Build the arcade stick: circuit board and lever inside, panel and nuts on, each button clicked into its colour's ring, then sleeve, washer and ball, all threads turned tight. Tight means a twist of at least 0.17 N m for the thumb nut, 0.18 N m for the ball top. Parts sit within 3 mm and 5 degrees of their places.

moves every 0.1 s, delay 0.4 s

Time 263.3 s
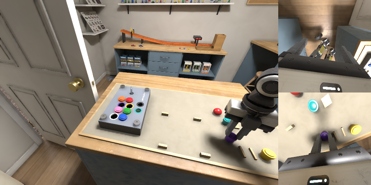C537 R580593310500600500586500449023e623529253 L395561247500600500543500590110e374536185

R450497519
R450500519
R450500519500499501500
R449500519e462507549
R449500518501499500500
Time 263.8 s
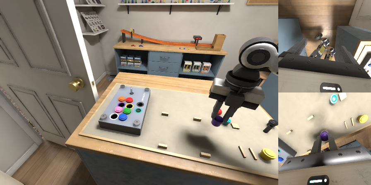C537 R565578316500600500587500450023e619534274 L395561248500600500543500590110e374536185

R450500518501499500500
R450500518
R450500519
R450500519500499501500
R450500518e454489521
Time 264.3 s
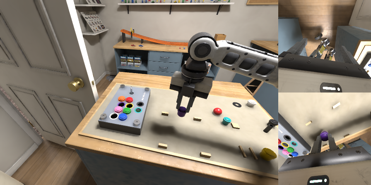C537 R538578326500600500587499451023e600539302 L395560247500600500543500590110e374536185

R450500518501499500500e453488517
R450500519501499500500e453492513
R450501519
R453500519501499501500
R457501516
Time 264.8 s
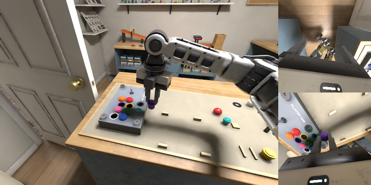C537 R508577337500600499588499452023e575539318 L395560247500600500543500590110e374535185

R471506511
R486510506
R496508503500499501500
hold
R500500500500500500500
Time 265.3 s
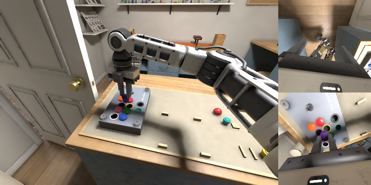C537 R484578346501600500588499453023e548536323 L395560247500600500543500590110e374536185

hold
hold
R500507501
R500513501
R501517500
R501517500
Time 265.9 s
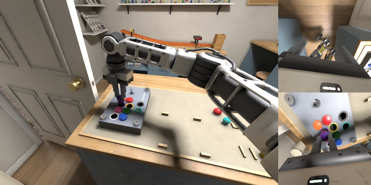C537 R478581349500600500589500454023e544537323 L395560248500600500543500590110e374536185

R500515500
R500510500
R500506499
R500502500
hold
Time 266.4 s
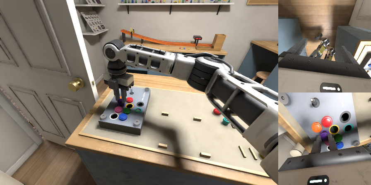C537 R478587349500600500589500454023e545541322 L395560248500600500543500590110e374536185

hold
R500506500
R500510500
R500514500
R500517500
R500518500
hold
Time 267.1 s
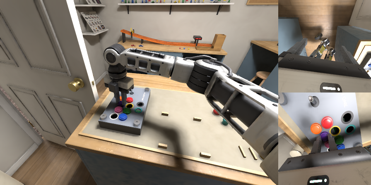C537 R478590349500600500589500454023e545542322 L395560248500600500543500590110e374536185

R500518500
R500517500
R500512500
R500507500
R500503500
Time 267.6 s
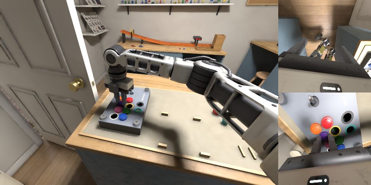C536 R478590349500600501589500454023e544543323 L395561248500600501543500590110e374536186

R500500500
R500499500e501496500
hold
hold
hold
R500499500500500500510
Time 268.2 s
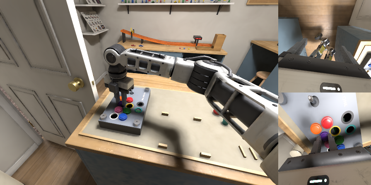C537 R478590349500600500589500454023e545542322 L395560248500600500543500590110e374536185

R500499500500500500507
hold
hold
hold
hold
R504491499500499500500
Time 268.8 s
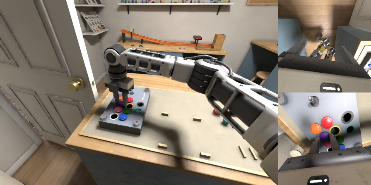C537 R478590349500600500589500454030e545542322 L395561248500600500543500590110e374536185

R511483496500498500500
R528486490500495500500
R545495484500492500500
R553500481500491500500
R554501480499490499500e554500489
R553501480499490499500
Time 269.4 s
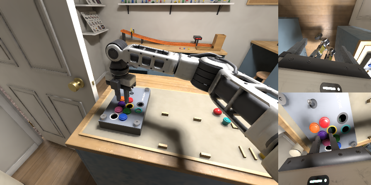C537 R481585347500600500590500456030e547540323 L395561248500600500543500590110e374536185

R553500481499490500500
R554500480499490500500
R554501480500491499500
R553501480500491499500
R553500481499490500500
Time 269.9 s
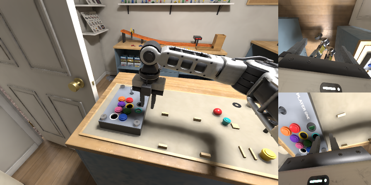C537 R509585337500600501596500472030e575541318 L395561248500600500543500590110e374536185

R553500481499490500500
R553500481499490499500
R553500481500491499500
R553500480500491500500
R553500479500490500500
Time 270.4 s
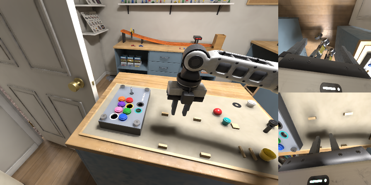C537 R535585327499600501599501488030e602540300 L395561247500600500543500590110e374536185

R552500479499490499500e519490441
R551501478499491499500e512493441
R550501476500491500500
R550500473500490500500
R548500473500490499500
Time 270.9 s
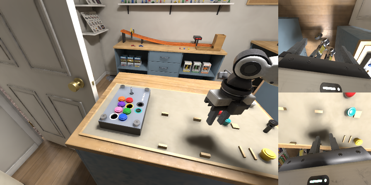C537 R567585315500600501600500508030e620534270 L395561248500600500543500590110e374536185

R545505474499491499500e493496452
R540510476499492499500e492501459
R525514485500495500500
R510515494
R502510499
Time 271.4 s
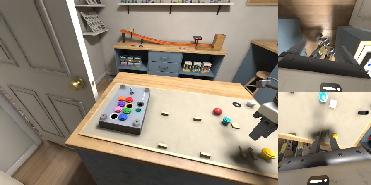C537 R594585301500600500597500525030e622529237 L395560248500600500543500590110e374536185

R501504500
R500501500
hold
hold
R500507500
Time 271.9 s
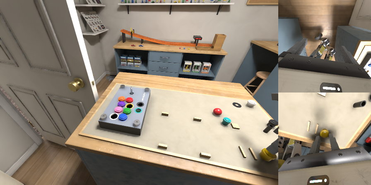C537 R603591296499600500595500531030e620529226 L395561247500600500543500590110e374536185

R500513499
R501514499
R501511500
R500506500
hold
R500502500500500500488
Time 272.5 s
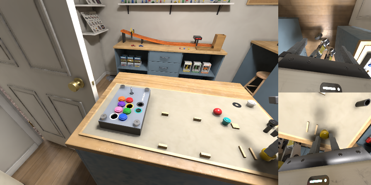C537 R603595296500600500595500531030e620529226 L395561247500600500543500590110e374536185

hold
hold
hold
hold
hold
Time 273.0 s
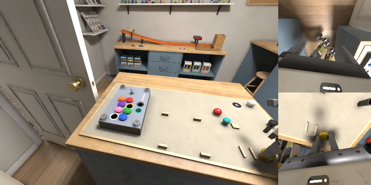C537 R603597296499600500595501531027e620529227 L395561248500600500543500590110e374536185

R501502500500500499510
hold
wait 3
R501501501500500500492
hold
hold
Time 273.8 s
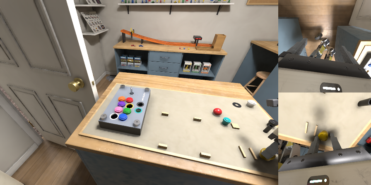C537 R603597295500600500595500531037e620529227 L395561248500600500543500590110e374536185

hold
hold
R500494500
R500487500
R498486501
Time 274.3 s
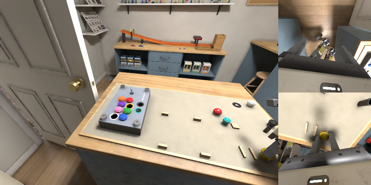C537 R603597296500600500595500531029e620529227 L395561248500600500543500590110e374536185

R496490501
R496495501
hold
hold
R500500500
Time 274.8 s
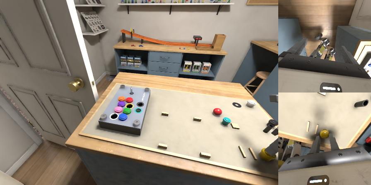C537 R602593296500600500595500531029e620528226 L395561248500600500543500590110e374536185

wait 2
R502506500
R504512500e500503501
R503514500e501505499
R501512500
hold
R500502500
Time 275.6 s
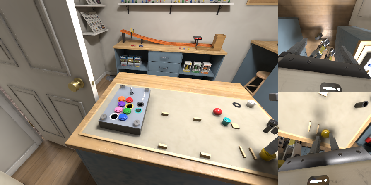C537 R602592296500600500595500531029e620528227 L395561248500600500543500590110e374536185

R500502500500500500489
hold
hold
hold
R501502500500500500494
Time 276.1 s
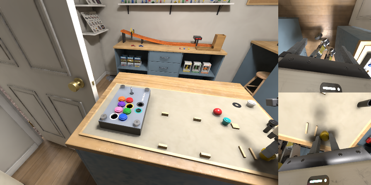C537 R603597296500600500595500531029e620530227 L395561248500600500543500590110e374536185

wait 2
R501490500
R499477501
R492464504
R483458510500499500500e504501514
R470467518500498500500
R459481524499497500500
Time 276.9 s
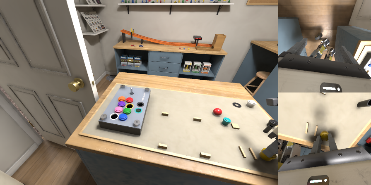C537 R603596296500600500595500531023e620529227 L395561247500600500543500590110e374536185

R453492527499497500500
R450498526500497500500
R450500525501497500500
R450500524501497501500
R449500522500497501500
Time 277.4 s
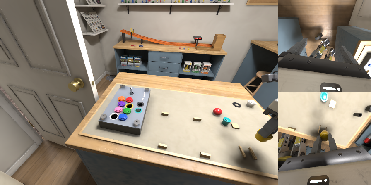C537 R591579303500600500594500534023e623529239 L395561248500600500543500590110e374536185

R448500520500497500500
R448500520500497500500
R448500520500497501500e467510555
R448500521501497501500
R448500520501497500500
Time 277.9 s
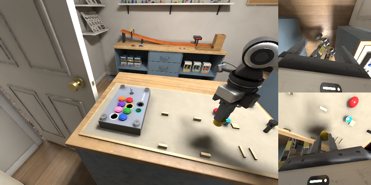C537 R566578315500600500592500538023e619534272 L395561248500600500543500590110e374536185

R448500520500497500500
R448500520500497500500
R448500520501497501500
R448500519501497501500
R448500520
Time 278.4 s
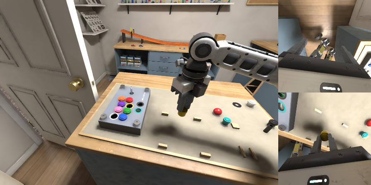C537 R535578328500600500590500544023e600539302 L395560248500600500543500590110e374536185

R449500520500497500500e450496517
R450500519500497501500e450494513
R454501518501497501500e456494508
R469506513e469499504
R485509507
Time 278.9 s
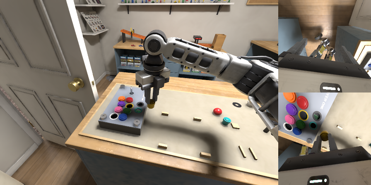C537 R510578337500600500588500548023e574541318 L395560248500600500543500590110e374536185

R496508503
R499503501
hold
hold
hold
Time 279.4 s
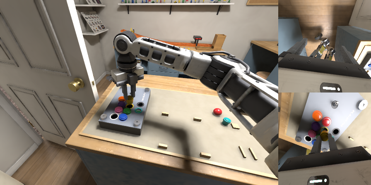C537 R488580346500600500586500551023e554540322 L395561248500600500543500590110e375536185

R500507500
R500513500
R500517500
R500517500
R500514500500499500500
R500510500
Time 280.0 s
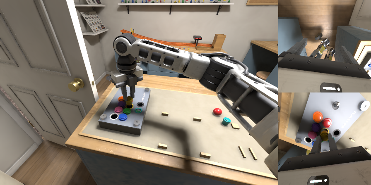C537 R487581347500600500586500551023e554541322 L395561248500600500543500590110e374536185

R500505500
hold
hold
R500506500
R500510500
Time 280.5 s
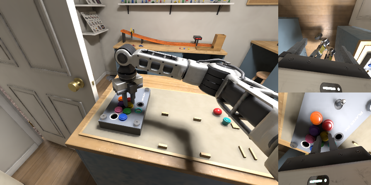C537 R487590347500600500585500552023e554545322 L395561248500600500543500590110e374536185

R500514500
R500517500
R500517500
hold
R500518500
R500517500
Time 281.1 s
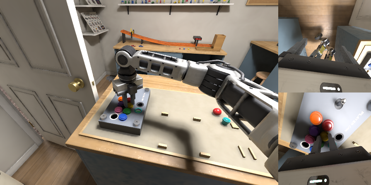C536 R487590347499600501585500552023e554545322 L395561248500600501543500590110e374536186

R500512500
R500506500
R500503500
R499500500
R499499500
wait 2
R500499500500500500510
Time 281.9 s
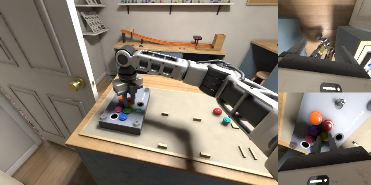C537 R487590347500600500585500552023e554545322 L395561248500600500543500590110e374536185

R500499500500500500506
hold
R500500500
hold
hold
R503491500
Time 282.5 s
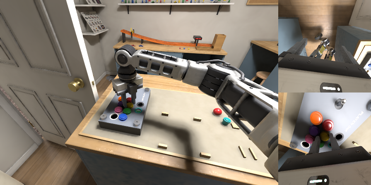C537 R487590347500600500585500552029e554545322 L395561248500600500543500590110e374536185

R510483501
R528487503
R545495504e541496494
R553499504
R553500504
R553501504
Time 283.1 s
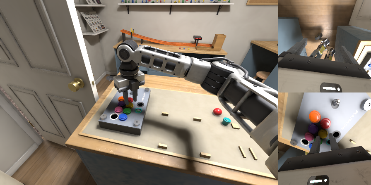C537 R490585347500600500585500552029e556543322 L395561248500600500543500590110e374536185

R554500504
R554500504
R553500505
R553500505
R553500504
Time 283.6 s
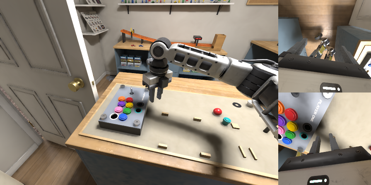C537 R519585349500600500585500552029e579543316 L395561247500600500543500590110e374536185

R553500504
R553500504
R553501504
R553500504
R553500505
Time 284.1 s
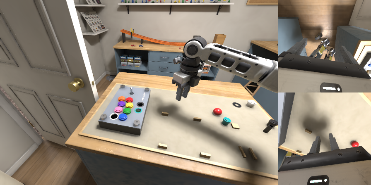C537 R548585351500600500585500552029e599542304 L395561248500600500543500590110e374536185

R553500505
R553500504
R553500504
R554500504
R554500504
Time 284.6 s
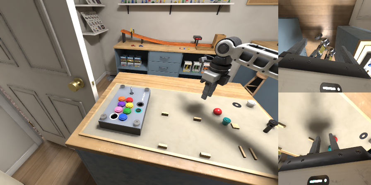C537 R577585353499600500585501552029e610539291 L395561248500600500543500590110e374536185

R553500504
R553500505
R553500505
R552501505e495499511
R548506504e492499514
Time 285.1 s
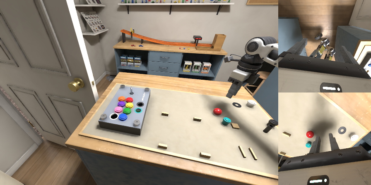C537 R606585355499600500585501552029e614538284 L395561248500600500543500590110e374536185

R541511504
R525514503
R509514502
R501510501
hold
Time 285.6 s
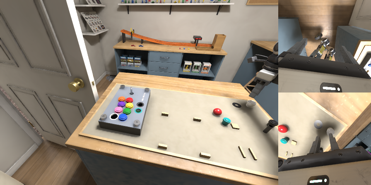C537 R632586357499600500586501552029e612538288 L395561248500600500543500590110e374536185

hold
R500500501
hold
hold
hold
R499506501
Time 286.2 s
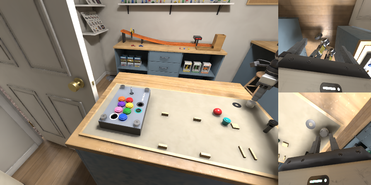C537 R638592358500600500585500552029e610539291 L395561248500600500543500590110e374536185

R499513502
R499515502
R500511500
R500506500
R500502500
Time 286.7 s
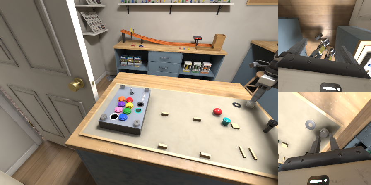C537 R638593358500600500585500552029e609539292 L395561248500600500543500590110e374536185

hold
R500502500500500500489
hold
hold
hold
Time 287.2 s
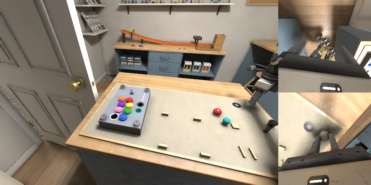C537 R638597358500600500585500552029e609541293 L395561248500600500543500590110e374536185

R500502500499500500494
hold
hold
R500491500500500500500
R498479499
R490465498500498500500
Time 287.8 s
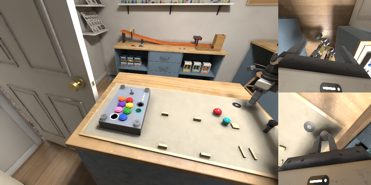C537 R638597359500600500585500552023e609541293 L395561248500600500543500590110e374536185

R480459497500495500500
R467466495500491500500
R457479492500488500500
R450490491499487501500
R447497491499487501500
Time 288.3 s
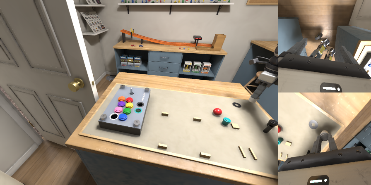C537 R636589358500600500585500553023e610538291 L395561247500600500543500590110e374536185

R447501491500486501500
R447501491500486501500
R446501491499486501500
R446501492499486501500
R447501492500486501500
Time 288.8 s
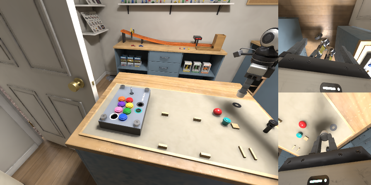C537 R613578354501600500572499569023e615536283 L395561248500600500543500590110e374536185

R447500491500486501500e493500512 Le500501500
R447500491500486500500e491500516
R447500492500486500500e488501519
R447501491499486500500
R447500491499486501500
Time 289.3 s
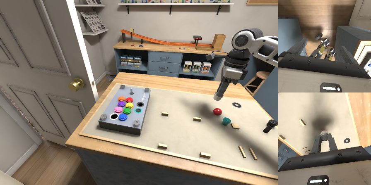C537 R582578349500600500549500587023e614537285 L395561248500600500543500590110e374536185

R447500491500486501500
R448500491500487500500
R448500492500487500500
R447500492500486501500
R447500491500486501500e466499525
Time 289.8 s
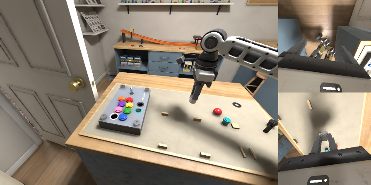C537 R555578345500600500527500596023e606538296 L395561248500600500543500590110e374536185

R448500491500486500500
R448500491500486500500
R447500492500486500500
R447500492500487501500
R448500491500487501500
